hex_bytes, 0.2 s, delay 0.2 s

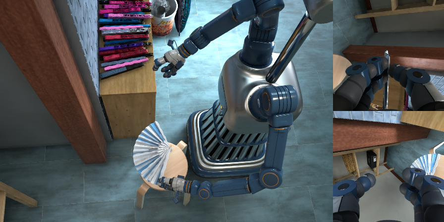R 33 1319 765, -70 64 -32, 63 76 14, 42, tips 0 -33 116, 15 32 117, -15 31 117. L 48 1696 358, -93 27 25, -27 -96 6, 0, tips 0 11 114, 16 -9 115, -15 -11 117. Camera 2392, 4 92 40, 100 -4 0

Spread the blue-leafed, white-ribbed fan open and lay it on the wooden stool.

800801805800800800A2C80080080080080080080080080082375980980681D7E5FFF8008008007F47F880C800800800
